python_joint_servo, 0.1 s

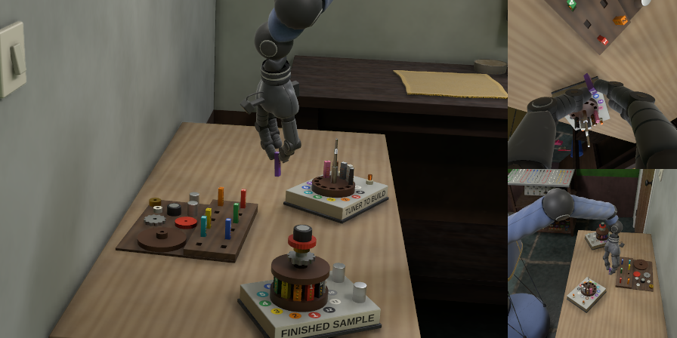R joints 127 9 -135 96 -69 34 -139, 770 -114 153, -9 -29 -95, 53 -82 19, 15, tips 0 -13 176, 15 11 179, -15 39 178. Torso joints 565. Base. Camera 789 1602 718, 2 -94 -33, -100 -3 4
arm.servo_j([2.212, 0.160, -2.361, 1.682, -1.204, 0.593, -2.418])
arm.gripper.move(0.015)
arm.move_thumb(0.000, -0.013, 0.176)
arm.move_index(0.015, 0.011, 0.179)
arm.move_middle(-0.015, 0.039, 0.178)
torso.move(0.565)
base.move(0.000, 0.000, 0.000)

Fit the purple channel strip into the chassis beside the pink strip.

arm.servo_j([2.233, 0.266, -2.365, 1.786, -1.218, 0.582, -2.301])
arm.gripper.move(0.000)
arm.move_thumb(0.000, -0.009, 0.175)
arm.move_index(0.015, 0.006, 0.177)
